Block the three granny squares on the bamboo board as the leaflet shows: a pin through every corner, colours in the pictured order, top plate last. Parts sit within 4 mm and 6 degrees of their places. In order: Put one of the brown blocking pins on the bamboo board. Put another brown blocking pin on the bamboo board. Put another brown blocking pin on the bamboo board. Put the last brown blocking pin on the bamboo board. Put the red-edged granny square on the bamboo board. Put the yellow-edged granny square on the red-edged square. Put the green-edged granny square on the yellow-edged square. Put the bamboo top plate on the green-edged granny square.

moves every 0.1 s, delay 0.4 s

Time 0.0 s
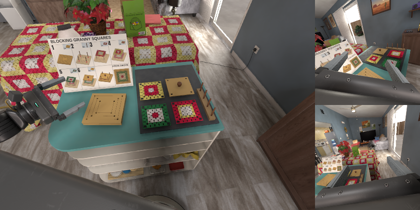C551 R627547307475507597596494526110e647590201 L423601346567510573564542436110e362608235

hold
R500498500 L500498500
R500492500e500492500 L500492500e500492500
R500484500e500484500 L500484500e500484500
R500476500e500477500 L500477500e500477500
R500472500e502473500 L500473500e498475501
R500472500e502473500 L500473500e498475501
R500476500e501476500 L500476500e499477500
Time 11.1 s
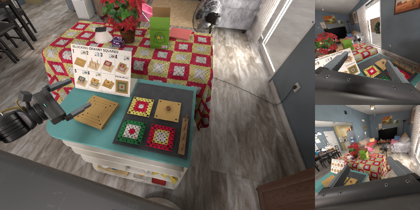C551 R627548307475507597596494526110e647590201 L428606349567510574567534434110e365613240

L548526506489502494500e516519526
L553526503488503495500e518518529
L557526500488503496500e519517531
L560525497488504498500e520515533
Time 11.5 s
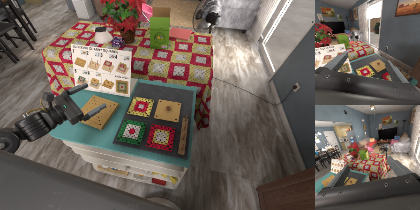C551 R627548307475507597596494525110e647590201 L439613353568512572569522431110e369618246

L563525492488506499500e521513535
L563524488488507501500e521511537
L562524483488507503500e521509537
L559522479489507504500e521506537
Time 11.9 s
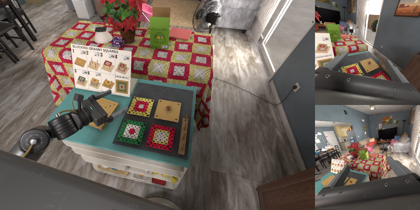C551 R627548307475507597597494525110e647590201 L460624354571518568568506427110e376626257

L556522476491508505500e520504537
L550522474492508507500e520502536
L543522473493508509500e519499535
L537521472494507510500e518497534
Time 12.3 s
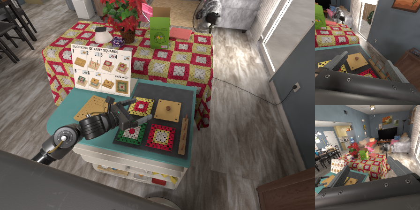C551 R627548307475507597597494525110e647590201 L485634350576529558562494422110e385631271

L531522472496507510500e516496532
L524521474497506510500e515495529
L518519477498505510500e513493526
L513517480499505510500e512493524
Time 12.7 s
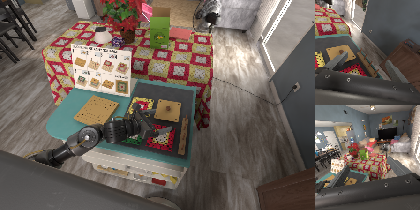C551 R627548307475507597597494525110e647590201 L506643340578542546554490417110e394633284

L509516483500505509500e511493521
L506514486500504507500e509494518
L504511489500502506500e507495515
L502509492500502505500e506496511
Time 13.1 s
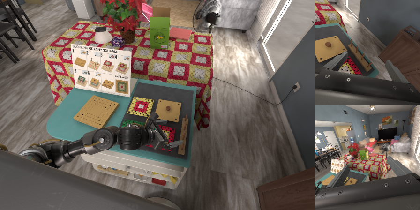C551 R627548307475507597596494525110e647590201 L517652329574556537548494413110e401630298

L501506495e504497508
L500503497500501502500e502498504
Le501499502
hold
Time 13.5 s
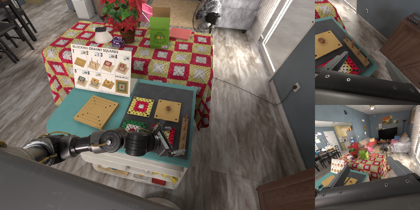C551 R627548307475507597596494526110e647590201 L520657324571562534545498411110e404629303

hold
hold
L504510503500500500460
L510520505500500500460
